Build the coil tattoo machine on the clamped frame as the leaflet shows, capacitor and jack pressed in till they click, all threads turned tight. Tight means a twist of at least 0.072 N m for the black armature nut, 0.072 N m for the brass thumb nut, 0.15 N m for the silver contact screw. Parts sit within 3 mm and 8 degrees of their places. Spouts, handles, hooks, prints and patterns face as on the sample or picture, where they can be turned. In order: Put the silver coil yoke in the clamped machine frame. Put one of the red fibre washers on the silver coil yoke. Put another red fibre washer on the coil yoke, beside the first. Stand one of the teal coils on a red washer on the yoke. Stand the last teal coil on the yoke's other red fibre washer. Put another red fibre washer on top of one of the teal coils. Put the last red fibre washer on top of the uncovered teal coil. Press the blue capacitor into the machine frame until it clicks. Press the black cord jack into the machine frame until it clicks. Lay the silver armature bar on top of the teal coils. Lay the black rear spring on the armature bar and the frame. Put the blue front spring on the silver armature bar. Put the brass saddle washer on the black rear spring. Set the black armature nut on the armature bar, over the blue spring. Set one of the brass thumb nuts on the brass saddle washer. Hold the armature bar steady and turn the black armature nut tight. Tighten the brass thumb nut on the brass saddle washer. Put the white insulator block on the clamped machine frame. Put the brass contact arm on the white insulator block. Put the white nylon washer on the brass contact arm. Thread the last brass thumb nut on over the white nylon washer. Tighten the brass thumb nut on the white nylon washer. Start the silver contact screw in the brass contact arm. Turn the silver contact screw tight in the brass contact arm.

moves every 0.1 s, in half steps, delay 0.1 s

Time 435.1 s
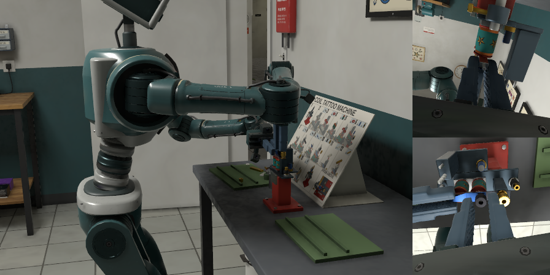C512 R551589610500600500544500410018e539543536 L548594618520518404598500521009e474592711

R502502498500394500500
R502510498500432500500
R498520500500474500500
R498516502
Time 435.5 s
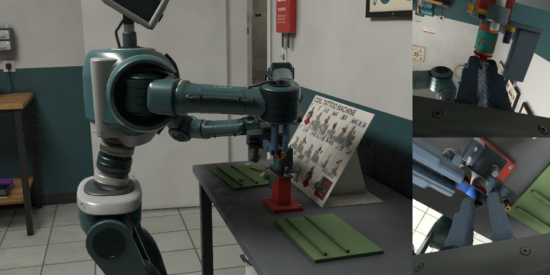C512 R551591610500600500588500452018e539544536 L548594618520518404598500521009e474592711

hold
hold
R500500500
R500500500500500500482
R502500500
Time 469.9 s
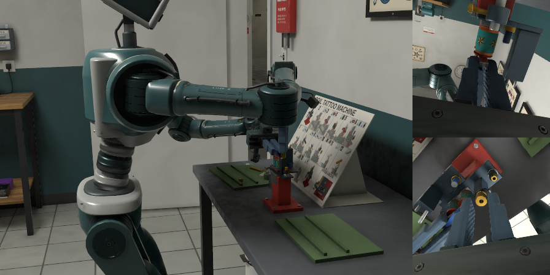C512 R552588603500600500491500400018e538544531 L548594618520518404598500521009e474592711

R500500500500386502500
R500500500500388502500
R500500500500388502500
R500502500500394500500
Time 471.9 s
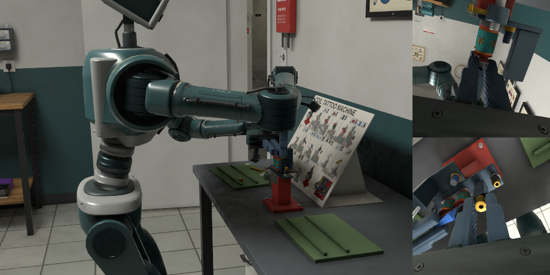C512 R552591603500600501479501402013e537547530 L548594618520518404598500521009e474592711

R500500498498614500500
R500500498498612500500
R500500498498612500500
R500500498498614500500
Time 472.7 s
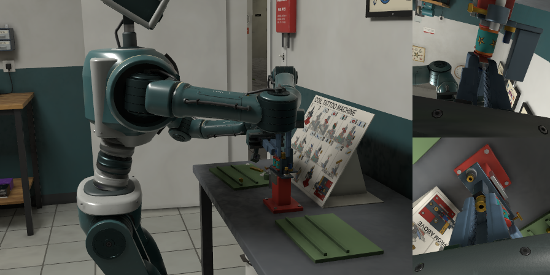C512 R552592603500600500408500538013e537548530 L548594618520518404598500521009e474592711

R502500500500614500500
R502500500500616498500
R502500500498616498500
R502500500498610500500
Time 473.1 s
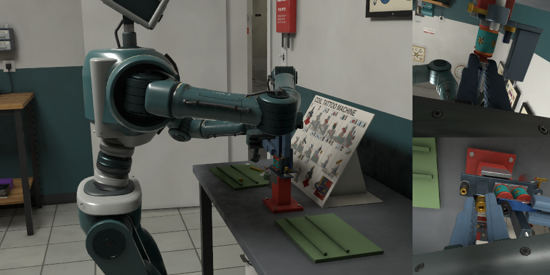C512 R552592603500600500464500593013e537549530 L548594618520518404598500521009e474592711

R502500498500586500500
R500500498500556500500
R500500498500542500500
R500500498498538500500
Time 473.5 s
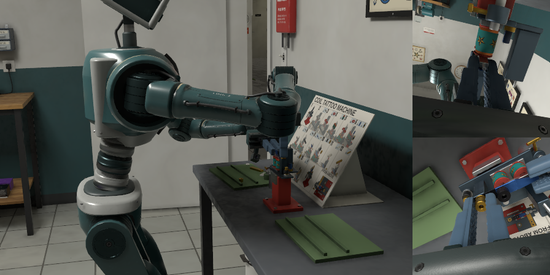C512 R552592603500600501509499600012e537550530 L548594618520518404598500521009e474592711

R500500498498538500500
R500500498500542500500e500492498
R500500498500568500500
R500500498498592500500
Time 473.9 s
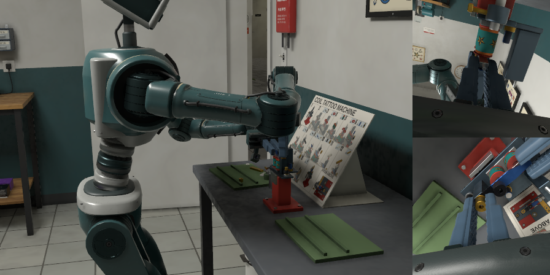C512 R552592603500600501538499592012e537549530 L548594618520518404598500521009e474592711

R500500498498582500500
R500500500500558500500
R500500500500542500500
R500500500500538500500
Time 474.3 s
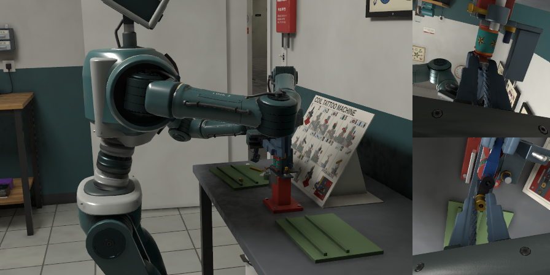C512 R552592603500600500579500561012e537550530 L548594618520518404598500521009e474592711

R500500500500536500500
R500500500500534500500
R500500500500524500500
hold
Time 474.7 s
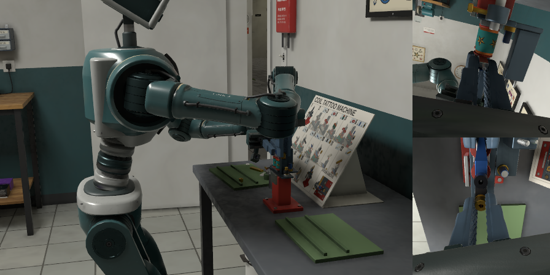C512 R552592603500600500592500540012e537550530 L548594618520518404598500521009e474592711

hold
R500500500500502500510 L500500500500500500511
R500500500500500500506
hold
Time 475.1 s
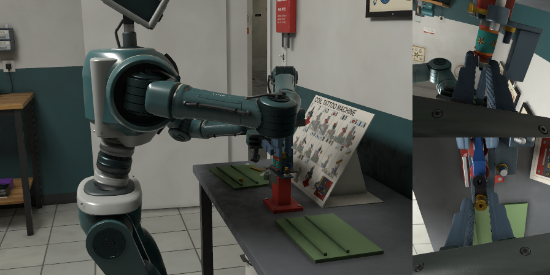C512 R552592603500600500593500538018e537550530 L548594618520518404598500521020e474592711

hold
R500496500 L500496500
R500474500 L500476500
R500452498500496500500e504456499 L499454504504502499500
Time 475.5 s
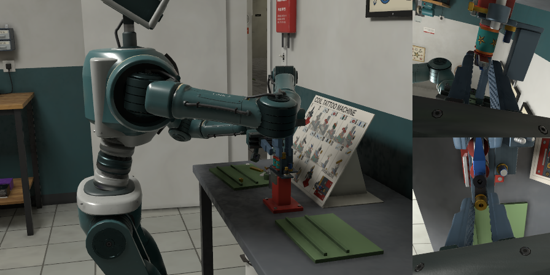C512 R552590603500600500592500538018e537549531 L548593618520518404598500521020e475591712

R506450489500472500500e501450490 L495460526520510499500
R511464475498444500500 L491486553538520501500
R515482466498428502500 L489520579556528502500
R517494462500422502500 L489550595566534501500
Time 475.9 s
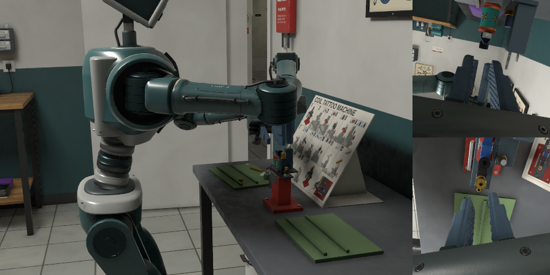C512 R554582599500600500579500561018e537542529 L547588626511536407599497511020e479582717

R519500460500420500500 L488562603568536501500
R517502460500420500500 L490564606571536499500
R518502458500420500500 L492564606570534491500
R518502456500420500500 L496562608567534483500
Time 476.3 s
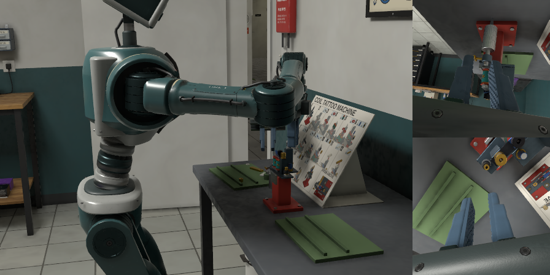C512 R558582590500600500526500597018e534542521 L545602651490580441598498481020e486567721

R518504454500420500500 L496560608565536479500
R518504454498420500500 L498554607566536477500
R518506454498422500500 L499548595558530477500
R516508454500420502500 L501542579547524482500
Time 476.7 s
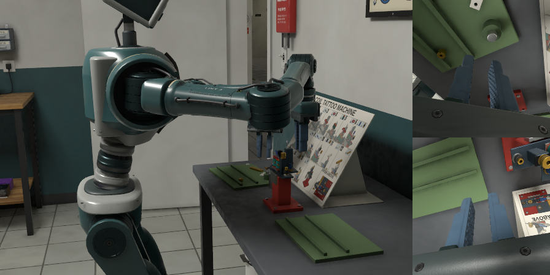C512 R562582580501600499469501595018e531543514 L544613673495599485590498456020e485561724

R517508450500420502500 L501536551530516490500
R520508444500420502500 L501530524517508494500
R520510442500420502500 L499520508506504497500
R520510442500420502500
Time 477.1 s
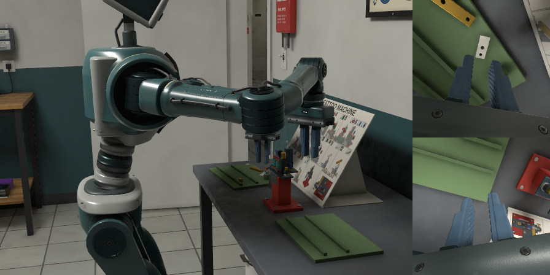C512 R565584570500600500426500568018e527543509 L544619680500600501586501449020e484561725

R519508448500428500500 L500500498
R516508454500438500500
R513506465500452500500
R509504475500466500500
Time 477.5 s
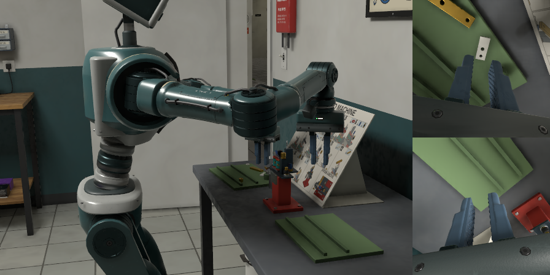C512 R569586559501600500402501521018e522544502 L544619680500600501586500448020e484562725

R504502486500482500500
hold
R500500502
hold
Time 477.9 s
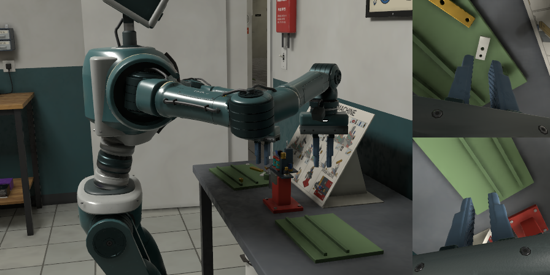C512 R570586557501600500401501513018e521544501 L544619680500600501586500449020e484562725

hold
hold
L504514503500500500503
R500500500 L505530505
L503540504500498502500
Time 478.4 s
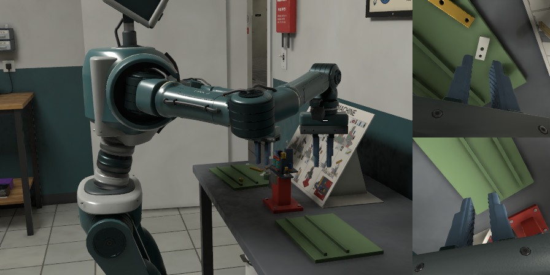C512 R570586557501600500401501514018e521544501 L545621680500600501586500448023e484563725

L501538504
L502532502500500500500
L502522500
L500512500
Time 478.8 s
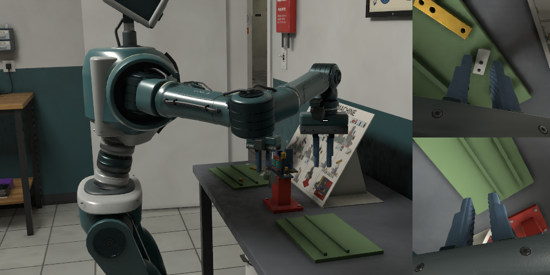C512 R570586557501600500401501514018e521544501 L545628681499600501586501449023e484565724

L500504500
hold
hold
L500500500500500500488
hold
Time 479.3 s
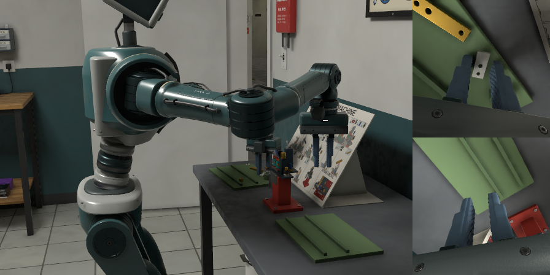C512 R570586557501600500401501514018e521544501 L545630681500600501586501449023e484565723

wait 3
L500500500500500500497
hold
hold
L500476500
L500450498500496500500
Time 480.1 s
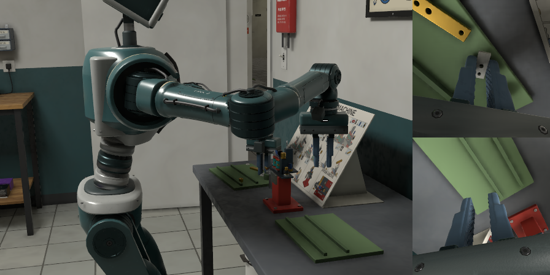C512 R570586557501600500401501514018e521544501 L545630681500600501586501449013e484565723

L502430484500482500500
L502426468500464500500
L505434448500444500500
L509448437500432502500
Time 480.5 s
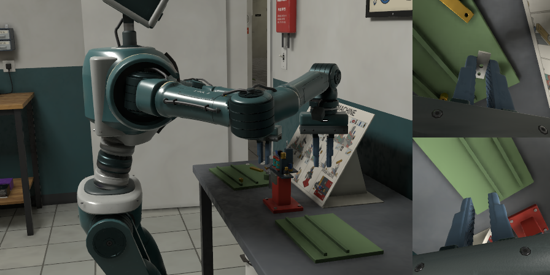C512 R570586557501600500401501514018e521544501 L545617677500600501592500461013e486561724

L509456431500426502500
L509458431500424500500
L507460432500424500500
L507458432500424500500e542484461
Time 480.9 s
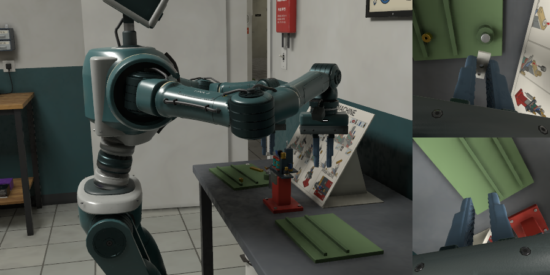C512 R570586557501600500401501514018e521544501 L547606664500600500599500511013e495561716

L509458433500422500500e544472459
L509458433500422500500e542464459
L509458433500424500500e540456457
L507458430500424500500e538446457
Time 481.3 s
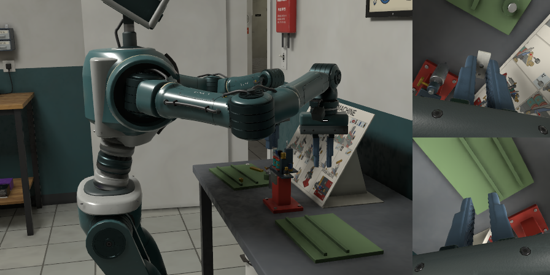C512 R570586557501600500401501514018e521544501 L549598649500600500578500562013e504556708

L507458430500424500500e535456452
L509460433500424500500e531460448
L509460435500426500500e527454449
Re500496500 L509460437500428500500
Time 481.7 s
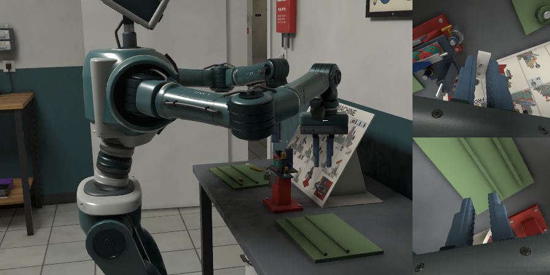C512 R570586557501600500401501514018e521544501 L551587633500600501527499596013e513543694

L508466441500436500500
L507474448500446500500
L504494468500464500500
L502508486498480500500
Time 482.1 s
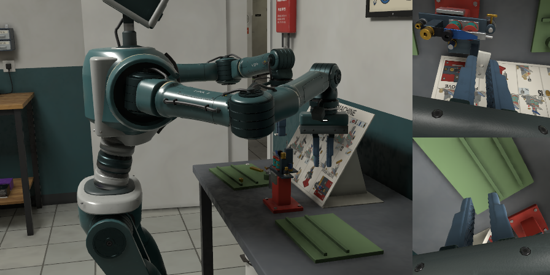C512 R570586557501600500401501514018e521543501 L553581622500600501487499599013e516539686

L500512498
hold
hold
hold
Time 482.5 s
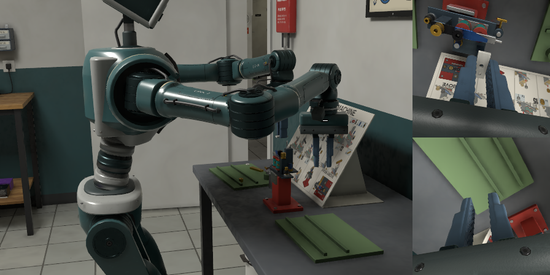C512 R570586557501600500401501514018e521543501 L553583620500600500479500598013e516540685

L516504504502500498500
L527506508
L522506505
L508506501
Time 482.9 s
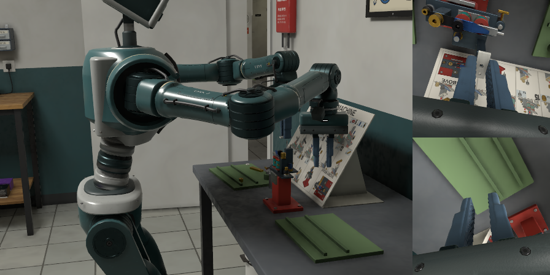C512 R570586557501600500401501514018e521543501 L556584621501600501478499598013e517540684

hold
L500506500
L500508500
L500512500
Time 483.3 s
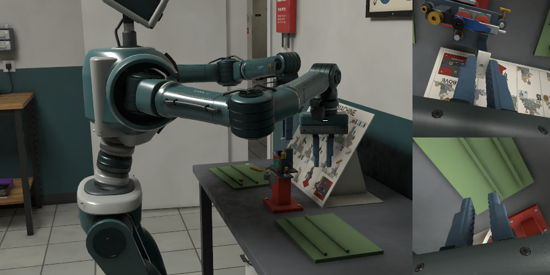C512 R570586557501600500401501514018e521543501 L557585621501600501479499598013e517540683

L500514500
L500518500
L500522500
L500522500
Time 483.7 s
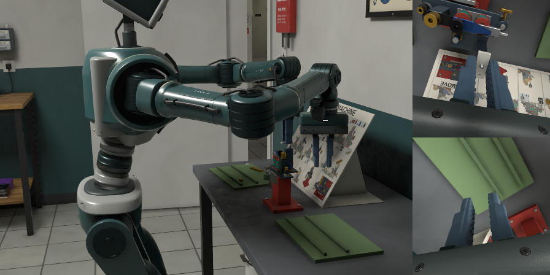C512 R570586557501600500401501514018e521543501 L557589621501600501479499598013e517542684

L500516500
L500510500
hold
hold
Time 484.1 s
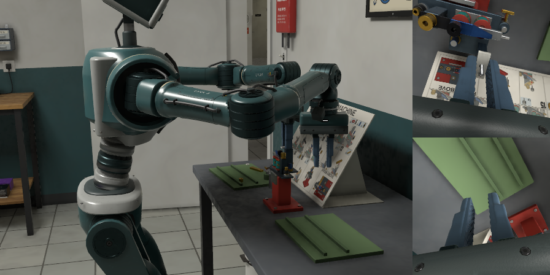C512 R570586557501600500401501514018e521543501 L557591621501600501479499598013e517544684

hold
L500498500500500500505
hold
hold
hold
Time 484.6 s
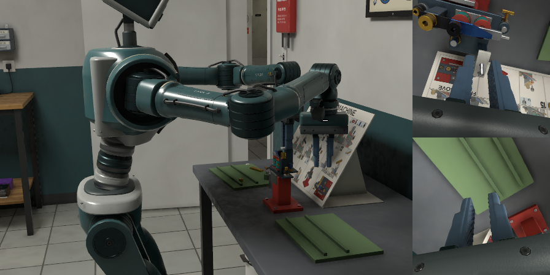C512 R570586557501600500401501514018e521543501 L557591621501600501479499598018e517544684

L500486500
L500460500
L496444514500506500500
L490444541500518500500
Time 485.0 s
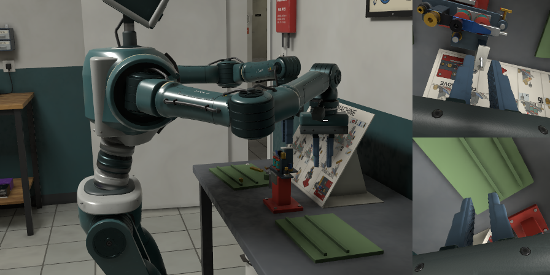C512 R570586557501600500401501514018e521543501 L557586621501600501479499598018e517542684

Re500498500 L484474573500532500500e477474568
L479520596500540500500e466492588
L476552606500546502500e457520597
L475560608500548502500
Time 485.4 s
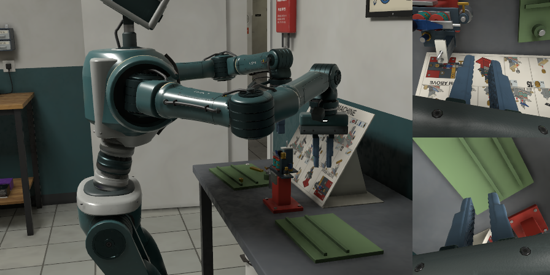C512 R570586557501600500401501514018e521543501 L553584638502600501503499600018e512537696

L475560610500548502500
L475560610500548500500
L477560610500548500500
L477560608500546500500
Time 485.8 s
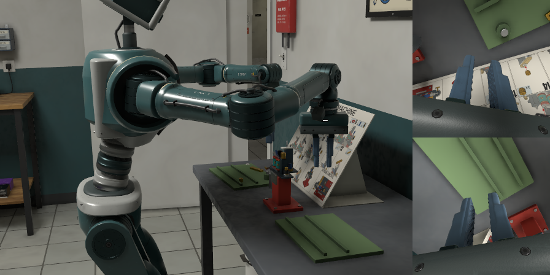C512 R570586557501600500401501514018e521544501 L547598664501600500542499591018e496545719

L477560608500546502500
L475560608500548500500
L478556600500544500500
L480550588502538500500
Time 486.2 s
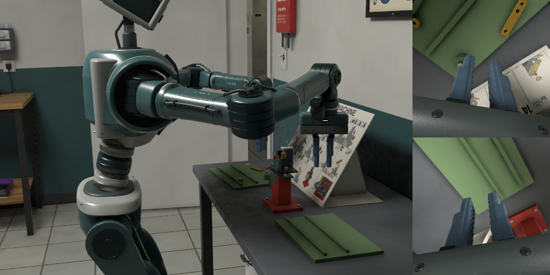C512 R570586557501600500401501514018e521544501 L543609684500600500567500575018e485549728

L487542565502528500500
L493538537500518500500
L498528516500510500500
L499512506
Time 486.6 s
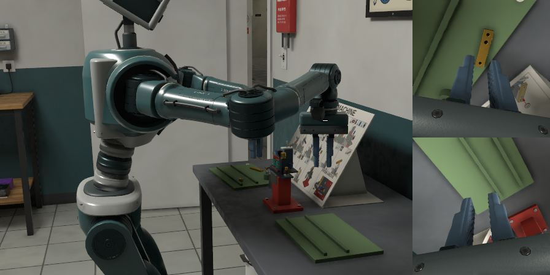C512 R570586557501600500401501514018e521544501 L540618696500600500579500561018e476551733

hold
L500500500
hold
L500508502500500500505
L497522506
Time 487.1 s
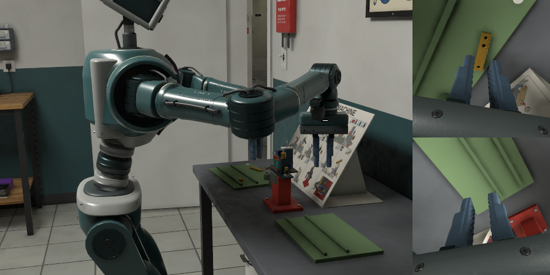C512 R570586557501600500401501514018e521544501 L540620696500600501579500561023e476552733

L497534508
L497540506498500498500
L500538502
L500528502
